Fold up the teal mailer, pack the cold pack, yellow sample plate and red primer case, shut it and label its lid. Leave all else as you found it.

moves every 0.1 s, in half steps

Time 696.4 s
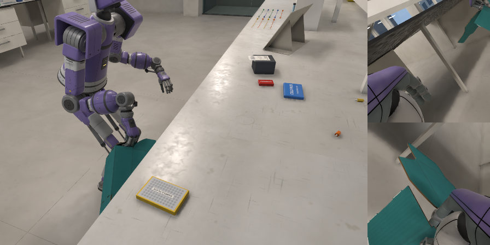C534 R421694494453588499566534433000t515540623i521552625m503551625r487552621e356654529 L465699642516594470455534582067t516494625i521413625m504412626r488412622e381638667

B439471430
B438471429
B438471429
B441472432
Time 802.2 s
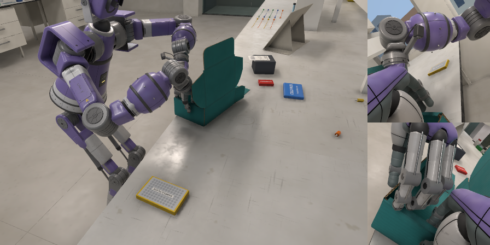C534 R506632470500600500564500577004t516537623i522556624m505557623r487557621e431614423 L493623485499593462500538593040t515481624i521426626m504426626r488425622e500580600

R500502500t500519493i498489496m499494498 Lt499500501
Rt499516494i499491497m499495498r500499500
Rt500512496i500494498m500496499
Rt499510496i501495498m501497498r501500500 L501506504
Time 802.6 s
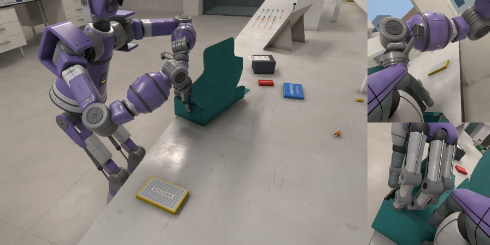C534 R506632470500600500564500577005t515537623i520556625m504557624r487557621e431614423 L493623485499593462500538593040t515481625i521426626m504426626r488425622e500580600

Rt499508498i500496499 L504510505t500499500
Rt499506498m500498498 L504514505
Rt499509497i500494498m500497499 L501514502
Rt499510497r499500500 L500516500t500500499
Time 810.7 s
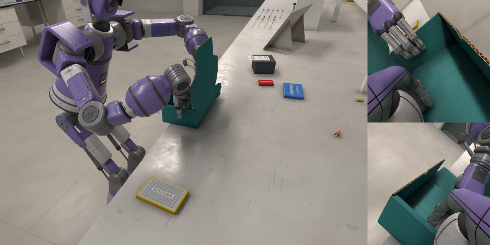C534 R497632462500600500521500598030t515524624i521569625m504569625r487569621e430611420 L516642497510599497521501598040t515481625i521426626m504425626r488425622e503580592

Li500497500
hold
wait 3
R506502498
Lt500497500i500497501
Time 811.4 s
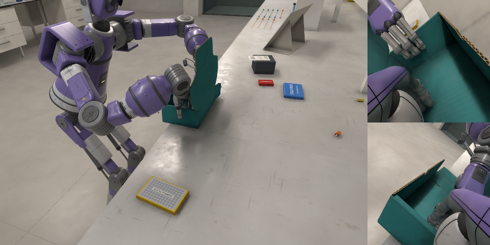C534 R497632462500600500521500598030t515524624i521569626m504569625r487570621e430611421 L516642497511599497521501598040t515481625i521426625m504425626r488425622e503580592

Lt500497499
hold
hold
L501526502
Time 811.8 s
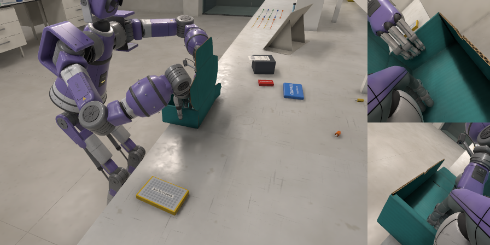C534 R497632462499600500521500598030t515524624i521569626m504569625r487570621e430611421 L516642497510599496521501598041t515481624i521426625m504425626r488425622e503580592

L501530502
L501532504
hold
Li500496501
hold
Lt501495501
R496484500500506500500 L501534504
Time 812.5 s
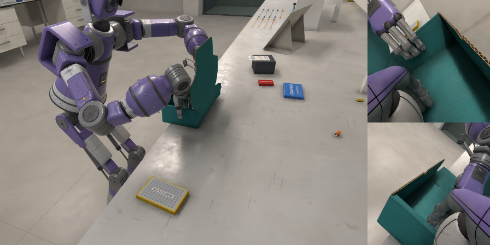C534 R497632462500600500521500598030t515524624i521569626m504569625r487570621e430611421 L516642497510599496521502598041t515481624i521426625m504425626r488425622e502580592

R480452503500518500500 L503536501i500495501
R471432498503524497500
R475432484509524495500
R484446463517524494500
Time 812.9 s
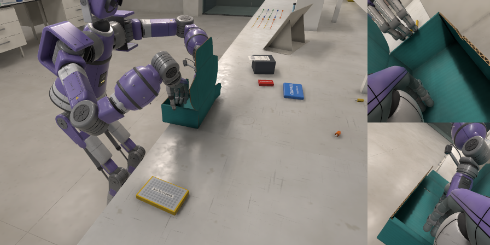C534 R491619461503600502536497593030t515524624i521569626m504569625r487570621e425608416 L516642497511599497520501598040t515481625i521427625m504425626r488425622e503580592

R496464444524520491500 L501538504
R501472431527518486500 Lt500495500
R504476426528516485500
R504478428528516485500
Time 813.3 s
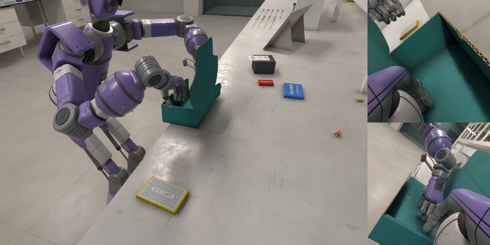C534 R490612449513597520547476585030t515524624i521569626m504569625r487570621e414609412 L516642497511599497520501598040t515481625i521426625m504425626r488425622e503580592

R504478426530518484500 Li500494500
R509480428528516485500 Lt501495499
R521482432528516483500
R545486440526516484500
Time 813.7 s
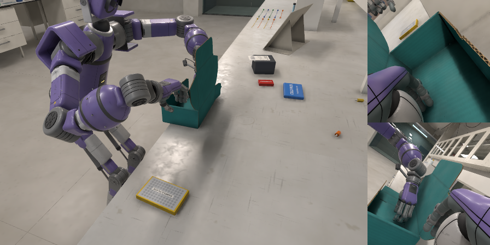C534 R492607434529588538552452571030t515524624i521569626m504569625r487570621e407611411 L516642497511599497520501598041t515481624i521426625m504425626r488425622e503580592

R576492447522512485500 Lt501495500i500495501
R591498465520510484500e565500518
R585504493517506487500
R564506521512502491500 Li500495502
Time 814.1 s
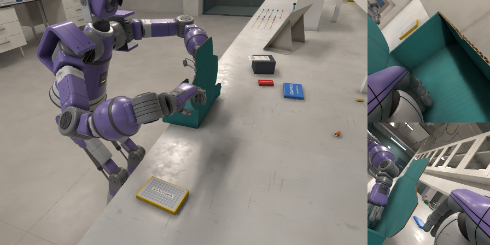C534 R508605428541577548551437559030t515524624i521569626m504569625r487570621e418612415 L516642497511599497520501598041t515481624i521426625m504425626r488425622e503580592

R544508547506498493500
R510510554502494495500
R474510551505492496500 Lt501494500
R452508542505490496500
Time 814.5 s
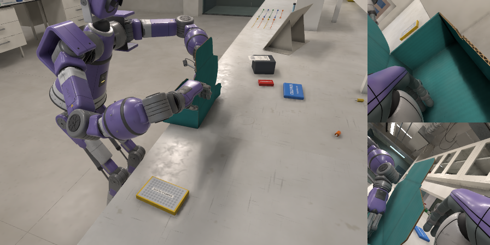C534 R510606438542574553546432558030t515524624i521569626m504569625r487570621e419617418 L516642497510599496521502598040t515481624i521426625m504425626r488425622e503580592

R446508542504490499500
R454508552502496499500 Lt501494500
R467506564501506502500
R485502572501516502500i501501500 Lt501493500
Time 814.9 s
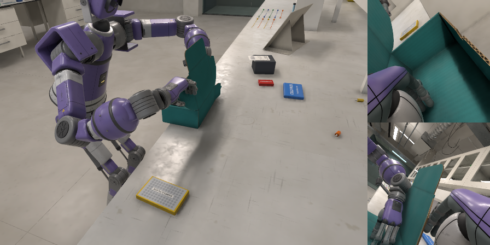C534 R500607449543573554544431557029t515523625i520566625m504569625r487570621e408622418 L516642497510599496521501598041t515482624i521427625m504425626r488425622e503580592

R503498574499528503500 Li500493501
R516496571499534503500i502508501e471496492
R525498570499534503500i501508501m500504501e488490492
R538504567499534503500i501506501m500509503e513500501 Lt501491500
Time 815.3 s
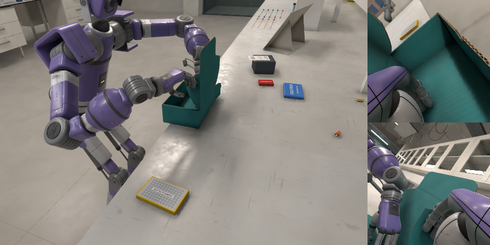C534 R502606463552574542558433546029t515524624i522570625m504565624r487570621e402623417 L516642497511599497520501598041t515482625i521426626m504425626r488425622e503580592

R551504545498538501500i500500501m500507502e536514516 Li500493501
R558508523500532500500i499498500
R559508509499522498500
R549512498500512500500m500499500 Lt501493499i501495501
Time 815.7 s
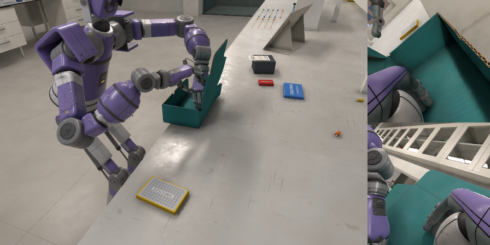C534 R512607469560574529567433532032t515524624i521570625m504572626r487568621e410627422 L516642497511599497520501598040t515480625i520425626m504425626r488425622e503580592

R536512493m500498499
R507510495500498500500r500503501 Lt501494499i501496500
R469502503500494500500
R443496509500492500500m500499500
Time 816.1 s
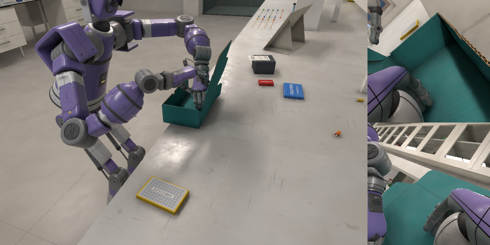C534 R513608469561574529567433532031t515524624i521569625m504570625r487570622e410627422 L516642497511599497520501598041t515480624i521424625m504425626r488425622e503580592

R435494508501492502500
R440498493501484502500 Li500497501
R449500468499474503500r500499500
R453500445499466503500e441450465
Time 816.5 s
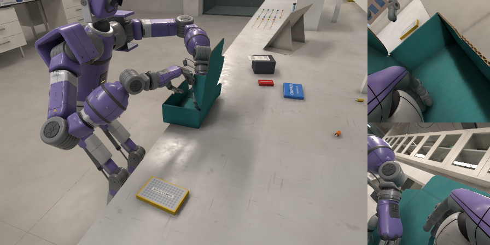C534 R499607468557575535563433540030t515524624i521569625m504569625r487571622e397621415 L516642497511599497520501598041t515481624i521424625m504425626r488425622e503580592

R453498434500464504500e455468479 Li501498501
R443496434496466506500
R428496440490472512500
R435498454490480512500
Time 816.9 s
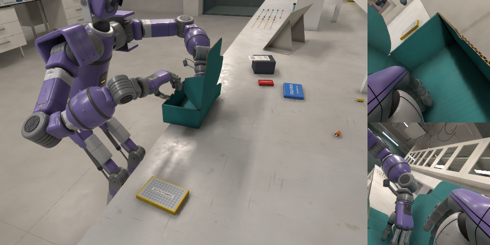C534 R485606456544578544555438556030t515524624i521569625m504569625r487570622e387614411 L517642497511599497520501598041t515481624i521425625m504425626r488425622e503580592

R467500476494488507500
hold
hold
Li500498501
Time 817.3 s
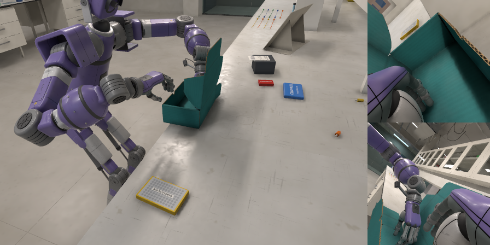C534 R480606453540581544553441561030t515524624i521569625m504569625r487570622e385612411 L516642497511599497520501598041t515481624i521425625m504425626r488425622e503580592

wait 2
R505504496 Li501498501
hold
Lt501492499
Li501498500
hold
R505502502499500503500t500497500i500503500m500503500r500503500 L500534504t500493500i500503500m500503500r500503500
R507506523489498511500t500495500i500505500m500505500r500505500 L497512510t500494500i500505500m500506500r500506500
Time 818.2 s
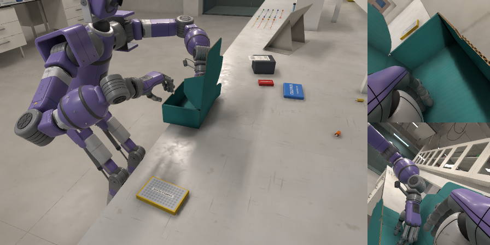C534 R480606453539581544554442561031t515524624i521570625m504570625r487570622e385612410 L517642497511599496520501598041t515481624i521425625m504426626r488425622e503580592

R509508546479496519500t500496500 L496488517501500504500t500495500
R510508558474496523500 L494458530495498508500t500495500m500506500r500506500
R512510560474496523500 L495430538487496509500t500496500i500506500m500506500r500506500e480480555
R524518562474496521500 L497422548482494513500i500505500m500506500r500506500e472484566
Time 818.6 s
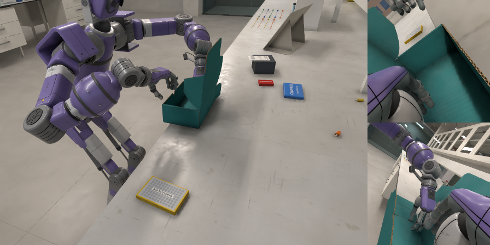C534 R482608464524592530559462571039t515520624i521574625m504574625r487575622e397607408 L515634502506600493518506598027t515474624i521430625m504433626r488433622e500578599

R541524561474498521500 L499426554477492518500t500496500i500505500m500506500r500506500e464496574
R556528562472500522500 L503442557474494516500t500496500i500506500m500506500r500506500
R560534561474500521500 L504462554470496511500t500496500i500505500m500506500r500506500
R554546552476500516500 L504478550469498508500t500496500i500506500m500506500r500506500
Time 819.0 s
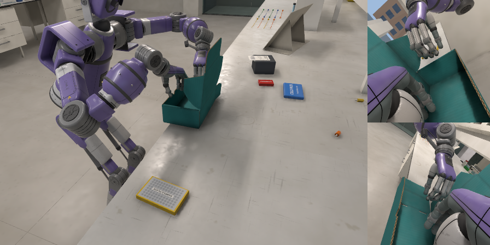C534 R492615476508599511562486577039t515520624i521574625m504574625r487575622e422606414 L515621513497597474513526596016t515470624i521437626m504441626r488441622e492579615

R545562539478500509500 L506488549468498506500t500496500i500506500m500506500r500506500
R529580521483502500500 L508494548467498504500t500496500i500506500m500506500r500506500
R516594507487502494500 L508494548467496504500t500495500i500506500m500505500r500505499
R506588500491500493500 L508496548467498504500t500495500i500506500
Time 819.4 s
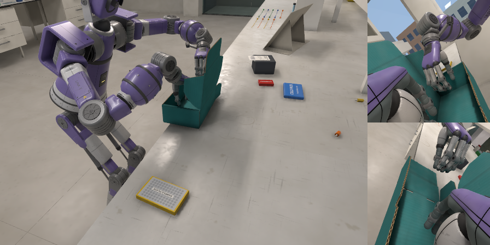C534 R499631481506600497563499577039t515520624i521574625m504574625r487575622e429611420 L517618523495587452510549587004t515465624i521444626m504448626r488448622e482585626

R504576499493498494500 L506496545469498503500t500495500i500506500
R502562499 L504498528480498503500t500495500
R500546500499500498500 L502500510t500495500
R499528498 Lt500491497i499506497m500503498
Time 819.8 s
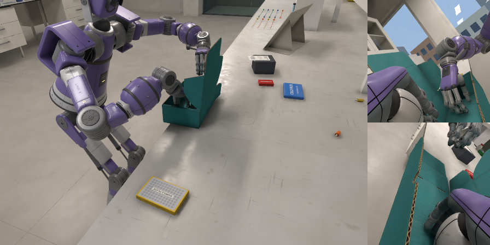C534 R500642481509599494563499578040t515519624i521574625m504574625r487575622e426616421 L517617529494579439507561579000t515460625i521449626m504449626r488449621e477587631

Lt502480492i499512495m501506497
Lt503477489i498514493m501507496
Ri501500501 Lt503480491i498513494m501505497
Lt502490496i500508497m500502499
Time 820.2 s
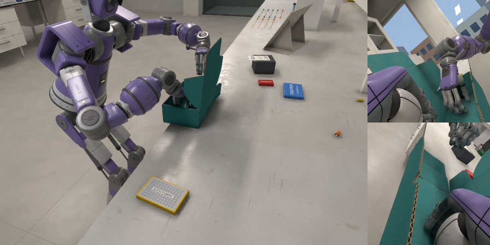C534 R500642481509599494563499578040t515519624i520574625m504574625r487575622e426616421 L517617529494579439507561579000t514456623i517448625m505451625r488449621e477587631

Ri501501501 Lt501499499i504504499m499499500
L506502498t501501499i503503499
Rt501501501 L505502496i500502499
hold
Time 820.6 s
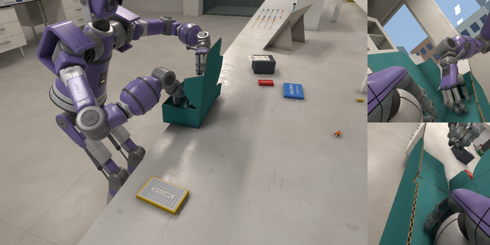C534 R500642481510599494563498578040t515519624i521573625m504574625r487575622e426616421 L518617528494579439508561579000t515459623i522449625m504450624r488449621e477587630

hold
hold
Ri501502500 L535516512496496500500
L568532525491492499500m501501500e509538486
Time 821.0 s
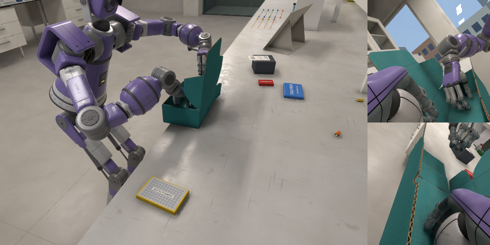C534 R500642481509599494563499578039t515520625i521574625m504574625r487575622e426616421 L522619530495578437506563578000t515459623i521449625m504450625r488449621e477588630

L583540532489492500500t500498500i500502500e513552478
L583544532489492500500e515558471
L582542524491490504500e519562461
L582544512492488507500i499503499e522564451
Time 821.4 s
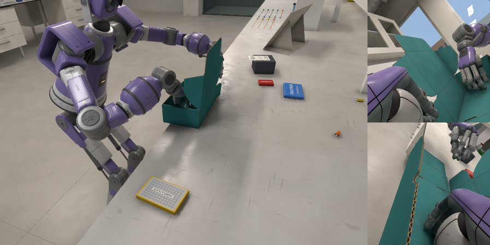C534 R500642481509599493563499578039t515520625i521574625m504574625r487575622e426616421 L539628536498573431500569573000t514459623i522449626m504451625r488449621e481600624

L581542488497482514500t501497499e528558440
L579540465501478519500e529552431
L570538447502480523500e531546424
Ri500501501 L555532436503482525500e530530426
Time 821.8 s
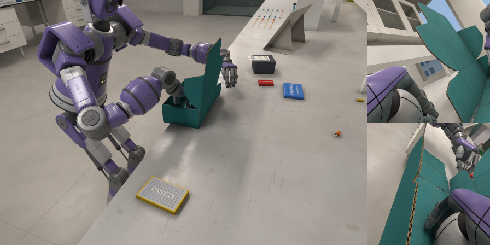C534 R500642481509599493563499578039t515520625i521574625m504574625r487575622e426616421 L554636528496572431480568571000t515459623i521449626m505451625r488449621e487611609

L533526423502486527500e526516439
L513518416501490525500
L504510443501496515500
Rt500500499 L502500478
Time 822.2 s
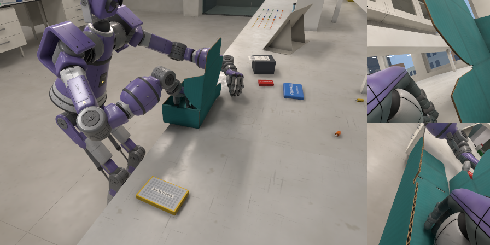C534 R500642481509599494563499578039t515519625i521574626m504574625r487575622e426617421 L557639515489571431467563570000t515459623i521449626m505451625r488449621e491614598

R499526498 L503502497
Ri501502501
Ri501503501 L498502501
Rt501502501 L477502513499504503500
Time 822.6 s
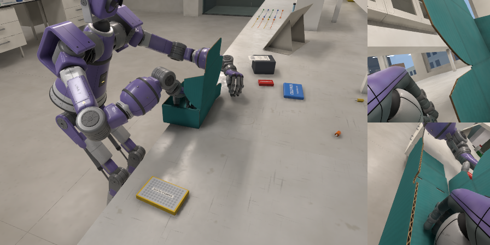C534 R500642481510599495563498578040t515518624i521573625m504574625r487575622e426617421 L556639515489571431467563570000t515459623i521449626m505451625r488449621e491614598

L456502525495510504500
Rt500502501i500504501 L446502532495514504500
L444502532495516504500
Rt500502500i500504500 L445504530493518505500
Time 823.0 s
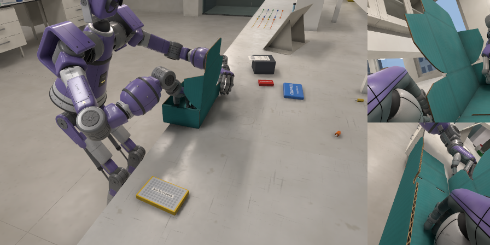C534 R500642481510599494563498578040t515519624i521573626m504574625r487575622e426617421 L543639522481568430473565571000t515459623i521449626m505451625r488449621e486616606

L443506524492522501500
L436504507496520491500
L427500489504516481500t502484494i499510496m500504498
Ri501504501 L434496472506504476500t504470485i498519490m500508495
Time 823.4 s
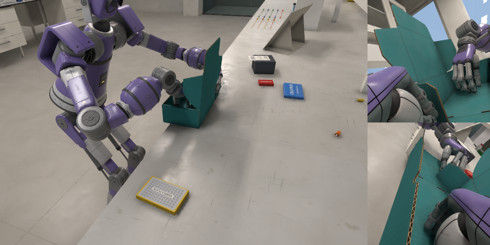C534 R500642481509599494563499578040t515519624i521574625m504574625r487575622e426617421 L529639523479570432487567573000t514457623i521450626m504451625r488449621e480617613

L444494461506492472500t507460476i497525486m501511493
Rt501502501 L454494453506484470500
L462494450506478472500t508466478i497524487
L466498445508474476500t508469479m503510494
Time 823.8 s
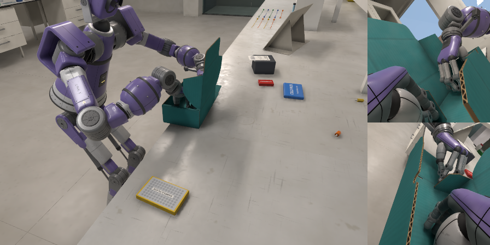C534 R500642481509599494563499578039t515520625i521574625m504574625r487575622e426617421 L520638513503576435491565575000t513450621i522451625m502452624r488449621e475615620

L472498444507474478500t506476485i497519491m503508496
L485498456505478485500t503490495i499509496m502504499
L497498471502486493500t502495496i500507497m501503499e526462496
Rt500501500 L499498475503492497500t501498497i500505498m499502499e509504486
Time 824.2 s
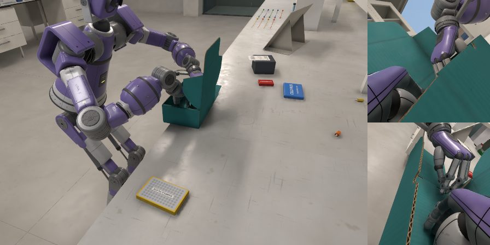C534 R500642481509599494563499578039t515520625i521574625m504574625r487575622e426616421 L517638505519577439487564576000t514452621i523451625m504451625r488450621e479607621

L503500475503492497500t499506500i499500500m499499500e492544479
Ri500504501 L508504477504488499500i499499501m499498501
L507504484
L507502502499502503500m500498501
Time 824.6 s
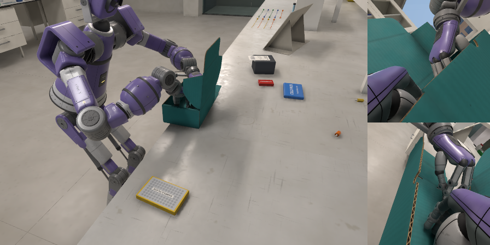C534 R500642481509599494563499578039t515519625i521574625m504574625r487575622e426616421 L517638501523578441484562576000t513456621i523450626m503450625r488450621e478616617

L512504519497508503500e513458518
L513504527496508506500
L509502524496508506500e494488513
L506500521495510504500m500501500e484510508
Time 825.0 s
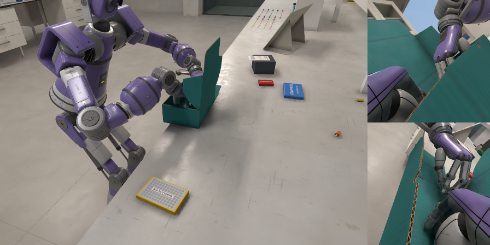C534 R500642481509599494563499578039t515519625i521574626m504574625r487575622e426617421 L519638507516577438487564575000t513457621i523451625m503449625r488450621e479609621

L503502520495512504500
L503502518495512504500
L518502530495512504500
Rt501501500 L542502554494516502500m501501499
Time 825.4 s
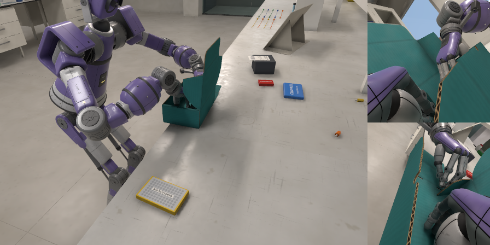C534 R500642481509599494563499578039t515520624i521574626m504574625r487575622e426617421 L521638512509574434492567574000t513457621i522451625m503450626r488449621e474615621

L549502578493514503500
L529500592494506502500i500499500
Ri501505500 L499500599498498501500
L478500598500494500500e436474561
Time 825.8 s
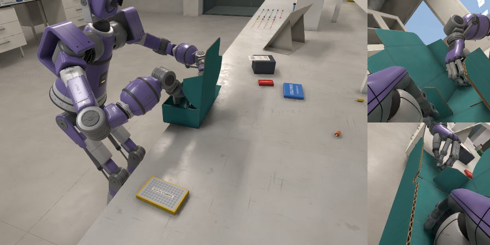C534 R500642481509599494563499578040t515519624i521574625m504574625r487575622e426617421 L524637532507572431494570572000t513458621i522452625m504450625r488449621e467615627

L460500590501492497500e422480558
L444500571505494490500e418478553
L431498554507498484500e411488543
L417498545509500479500e391510529
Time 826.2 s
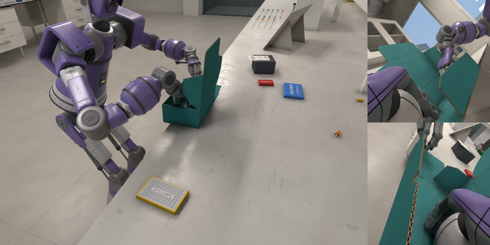C534 R500642481509599494563499578040t515520624i521575625m504574625r487575622e426616421 L511636547516573433497568573000t513458621i522452625m504450625r488449621e450611638

L406500540508500476500e375520516
Ri500504501 L399508517509500473500
L401516489508500471500i501498501
L430528456506502476500
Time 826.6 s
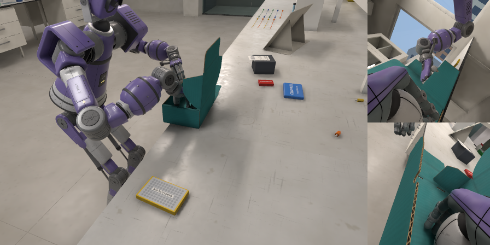C534 R500642481509599494563499578040t515519624i521574625m504574625r487575622e426616421 L491638549531571437510563577000t513458621i523451625m504450625r488449621e424615640

L467538436504502483500
Ri501504501 L506530442502504489500e542516492
L531514463501508491500
L547502478501510497500
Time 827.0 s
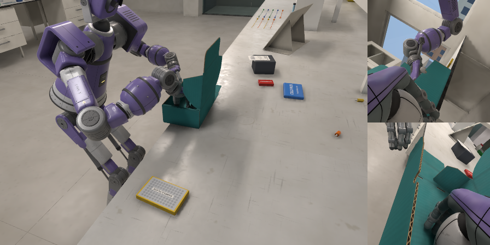C534 R500642481509599494563499578040t515519624i521574625m504574625r487575622e426617421 L493643539535569437519561577000t513458621i523450626m504450625r488449621e429619637

L556494483500510506500
Rt500500501 L555488481499512520500i499500500
L551484476498514529500i499501500
L551486470501516532500
